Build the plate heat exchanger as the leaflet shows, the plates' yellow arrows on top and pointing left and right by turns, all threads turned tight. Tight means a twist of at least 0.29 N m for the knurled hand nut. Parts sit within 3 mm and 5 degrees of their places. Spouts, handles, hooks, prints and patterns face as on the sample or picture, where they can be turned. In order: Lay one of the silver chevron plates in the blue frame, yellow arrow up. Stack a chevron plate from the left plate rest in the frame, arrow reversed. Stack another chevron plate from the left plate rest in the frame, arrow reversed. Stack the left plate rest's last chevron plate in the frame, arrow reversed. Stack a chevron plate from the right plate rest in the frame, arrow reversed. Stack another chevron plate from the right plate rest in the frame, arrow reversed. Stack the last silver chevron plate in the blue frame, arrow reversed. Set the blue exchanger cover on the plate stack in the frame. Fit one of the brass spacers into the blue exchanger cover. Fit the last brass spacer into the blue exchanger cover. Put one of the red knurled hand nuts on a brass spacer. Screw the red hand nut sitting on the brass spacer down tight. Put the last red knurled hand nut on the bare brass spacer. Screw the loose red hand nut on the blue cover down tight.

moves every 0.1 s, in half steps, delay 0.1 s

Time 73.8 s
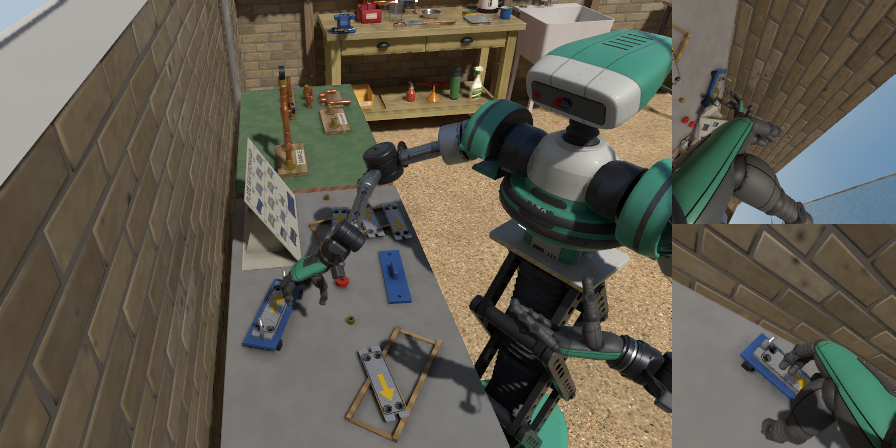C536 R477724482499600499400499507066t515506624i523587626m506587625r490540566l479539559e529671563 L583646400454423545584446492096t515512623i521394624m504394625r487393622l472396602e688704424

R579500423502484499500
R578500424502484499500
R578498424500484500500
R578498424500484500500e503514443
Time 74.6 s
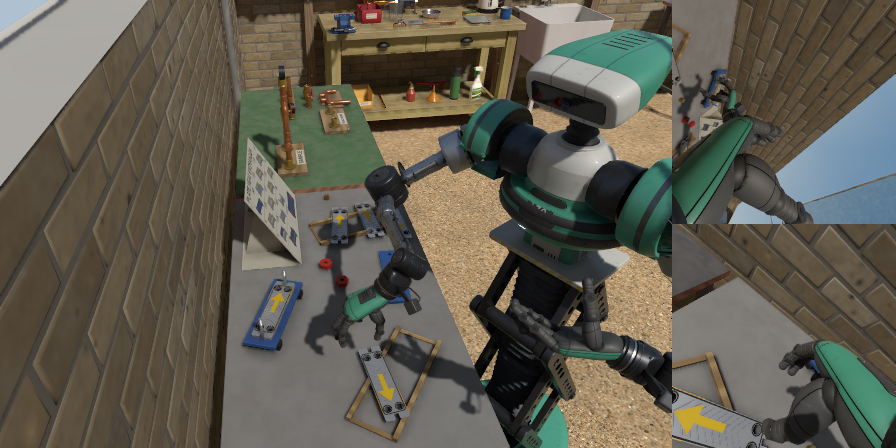C536 R511724449499600500401499483066t515506624i523587626m506587625r490540566l479539559e530678541 L583646400454423545583446492096t515512623i521394624m504394625r487393622l472396602e688704425

R563512441502486499500
R547522454500490500500
R530534470500494500500
R516548487
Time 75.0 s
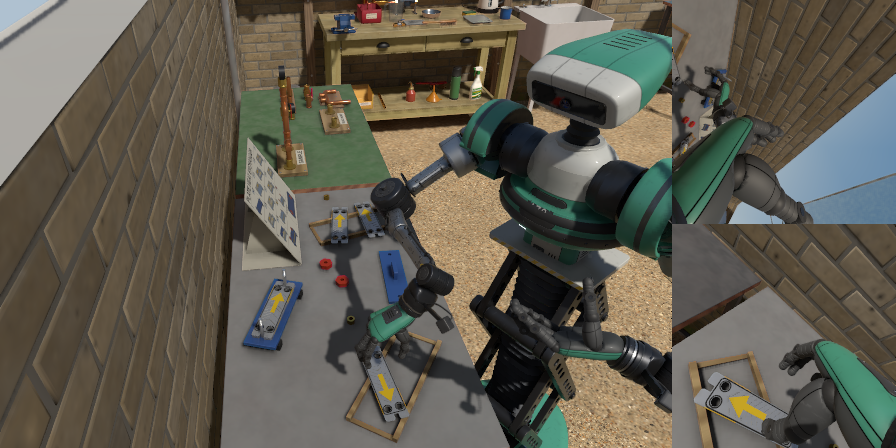C536 R523727437499600500403499475066t515506624i523587626m506587625r490540566l479539559e533681529 L583646400454423545584446492096t515512623i521394624m504394625r487393622l472396602e688704425

R505556496
R501558502
R501554502e508512501
R500548500e506508501
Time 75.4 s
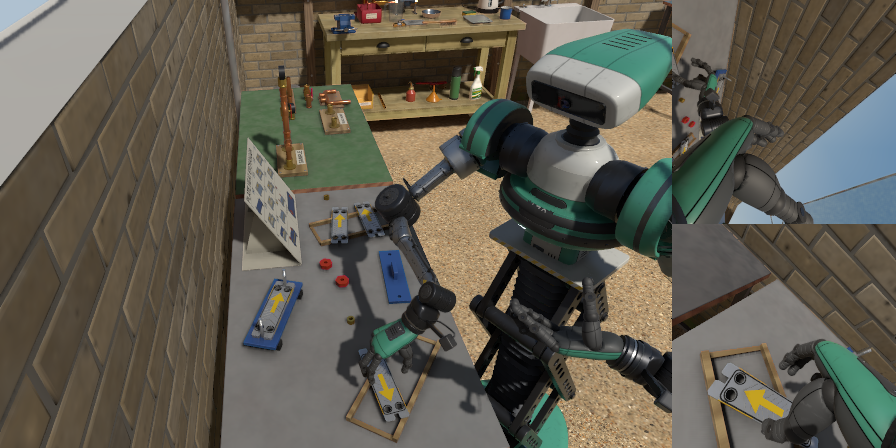C536 R525738436499600500403500475066t515506624i523587626m506587625r490540566l479539559e536685528 L583646400454423545583446492096t515512623i521394624m504394625r487393622l472396602e688704425

R500538500
R501526502
R500514500
hold
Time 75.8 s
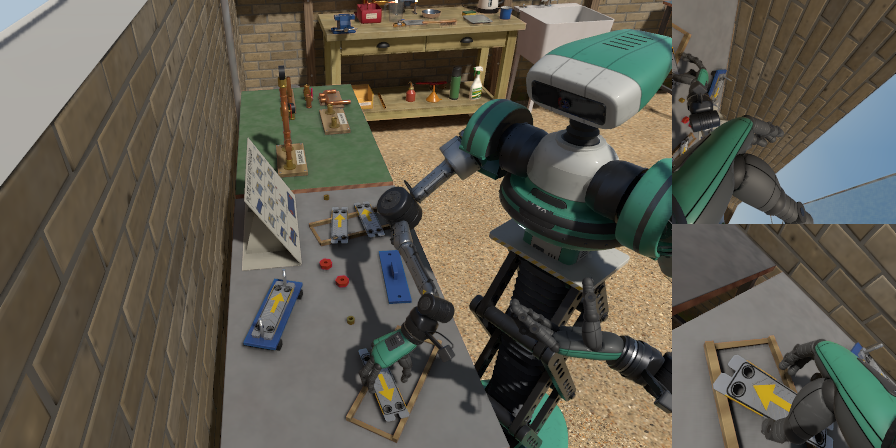C536 R525745436499600500403499475066t515506624i523587626m506587625r490540566l479539559e537687527 L583646400454423545583446492096t515512623i521394624m504394625r487393622l472396602e688704425

hold
hold
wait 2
Re518524506
Re539548510
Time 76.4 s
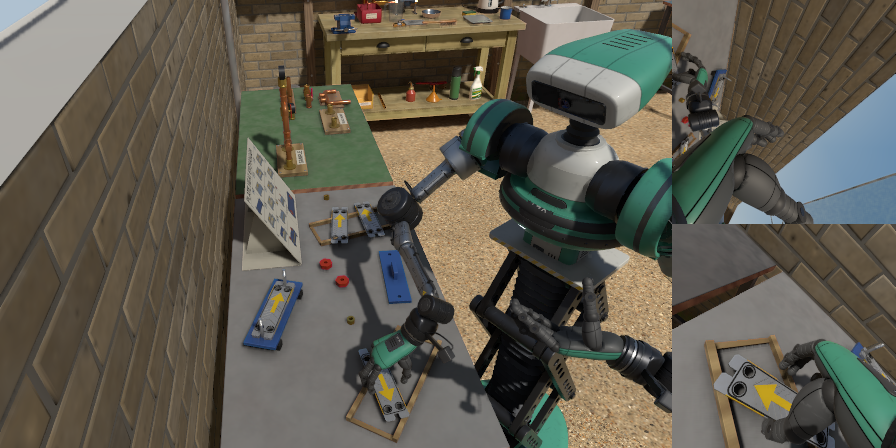C536 R525746436499600500403499475066t515506624i523587626m506587625r490540566l479539559e538687527 L583646400454423545583446492096t515512623i521394624m504394625r487393622l472396602e688704424

Re553558508
Re558556505
Re562552501
Re566548498
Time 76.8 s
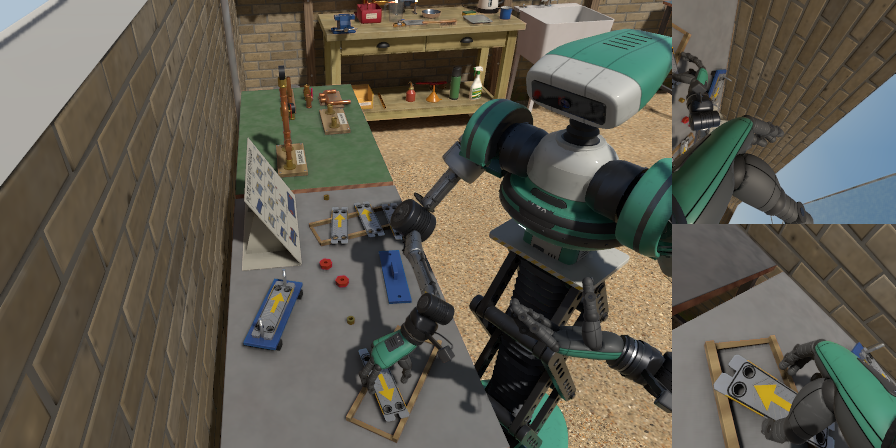C536 R525746436500600500403500475066t515506624i523587626m506587625r490540566l479539559e547697529 L583646400454423545583446492096t515512623i521394624m504394625r487393622l472396602e688704425

R502500499e569544493
Re574540489
Re573534485
R501500502e551520490
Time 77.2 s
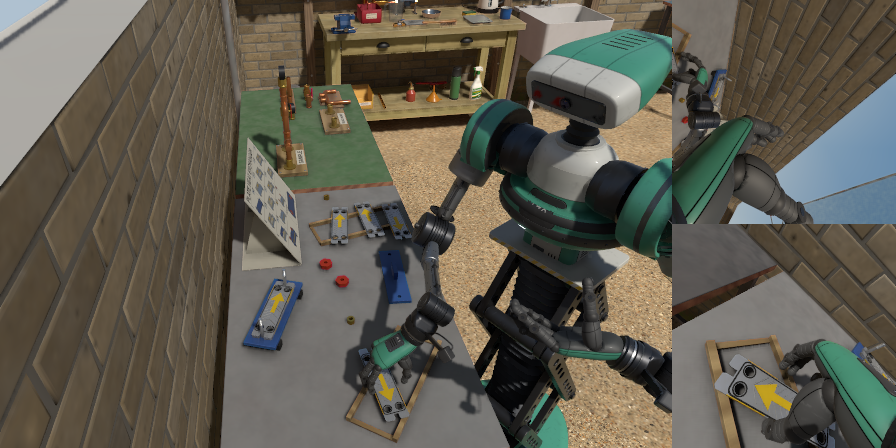C536 R525746436500600500403500475066t515506624i523587626m506587625r490540566l479539559e561707527 L583646400454423545583445492096t515512623i521394624m504394625r487393622l472396602e688704425

Re522508495
hold
hold
hold
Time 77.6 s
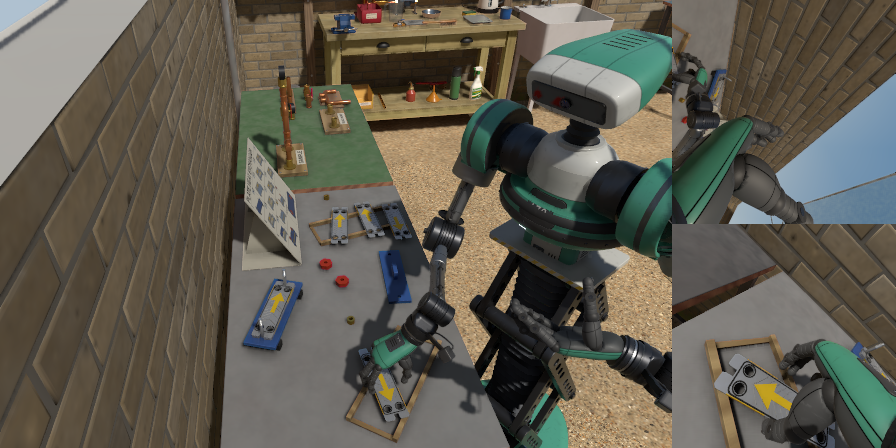C536 R525746436500600500403500475066t515506624i523587626m506587625r490540566l479539559e568709526 L583646400454423545584446492096t515512623i521394624m504394625r487393622l472396602e688704424

R500502500
R500504500500498500500e488496504
R500510500e482494507
R497514500e482494507
R498518501e487496506
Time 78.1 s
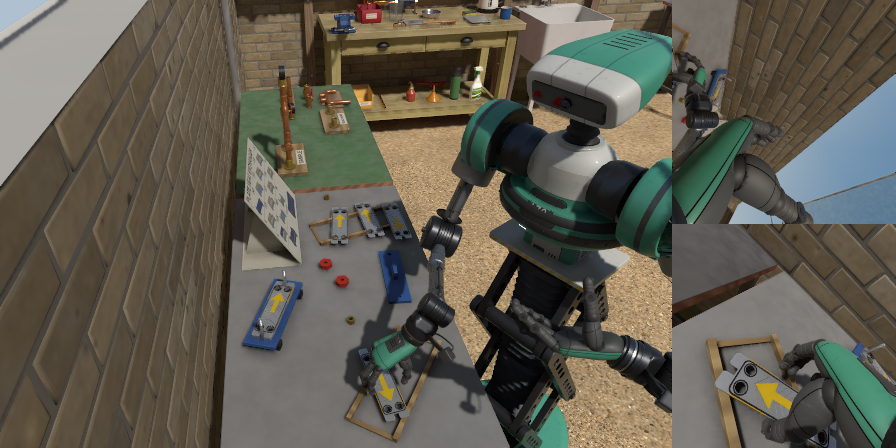C536 R525747436499600500403499474066t515506624i523587626m506587625r490540566l479539559e566708526 L583646400454423545584446492096t515512623i521394624m504394625r487393622l472396602e688704425

R498518501e488496504
R500516500e488496504
R500514500e487494503
R500512500
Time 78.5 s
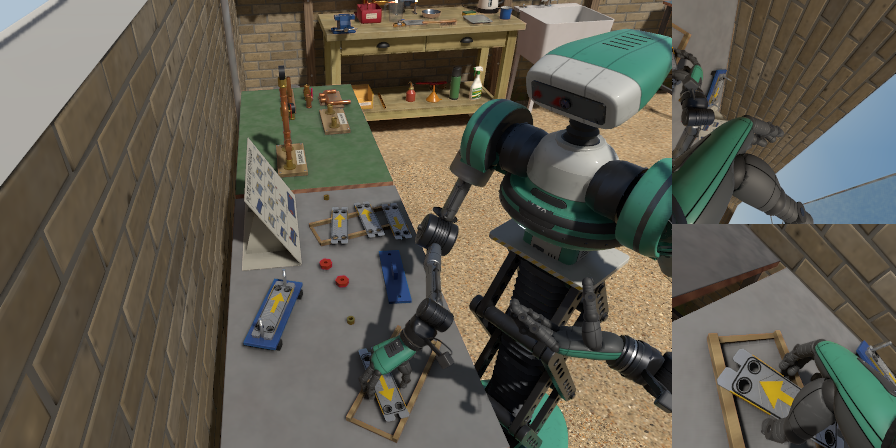C536 R525751436499600500403499474066t515506624i523587626m506587625r490540566l479539559e563708527 L583646400454423545583446492096t515512623i521394624m504394625r487393622l472396602e688704425

hold
R500502500
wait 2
Rt500506500i500496500m500495500
hold
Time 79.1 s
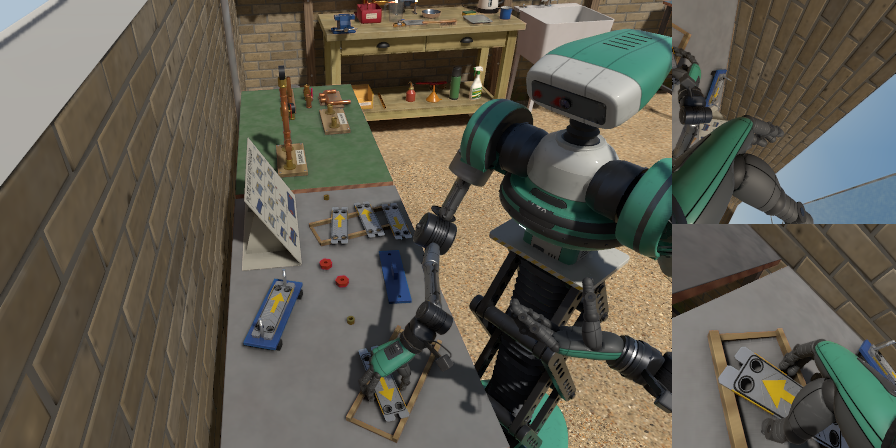C536 R525753436499600500403499474066t515506624i523587626m506587625r490540566l479539559e563707528 L583646400454423545583446492096t515512623i521394624m504394625r487393622l472396602e688704425

Ri500496500m500495500
Rt500504500i500496500m500495500
Rt500504500i500495500m500495500
Rt500499500i500495500m500499500
